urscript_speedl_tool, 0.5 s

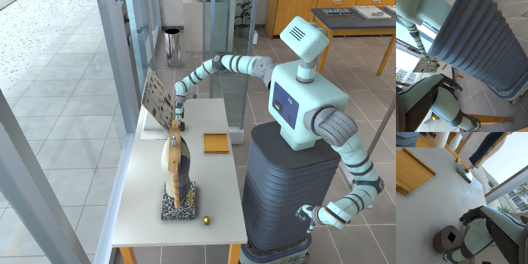R -117 1074 1399, 0 100 0, -28 0 -96, 64, tips 13 1 104, 20 78 105, 5 78 105. L 405 1010 649, -16 99 -5, 31 0 -95, 44, tips 12 -1 104, 13 -78 105, 5 -36 62. Base. Camera 1142, -1 64 77, 100 1 0

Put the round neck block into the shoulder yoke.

speedl(in_tool([-0.003, 0.002, 0.067, 0.00, 0.00, -0.02]), a=5) # right
rq_move(52) # right
set_thumb([0.000, 0.000, 0.000]) # right
set_index([0.000, 0.000, 0.000]) # right
set_middle([0.000, 0.000, 0.000]) # right
speedl(in_tool([0.000, 0.000, 0.000, 0.00, 0.00, 0.00]), a=5) # left
rq_move(117) # left
set_thumb([0.000, 0.000, 0.000]) # left
set_index([0.000, 0.000, 0.000]) # left
set_middle([0.000, 0.000, 0.000]) # left
set_base([0.000, 0.000, 0.000])
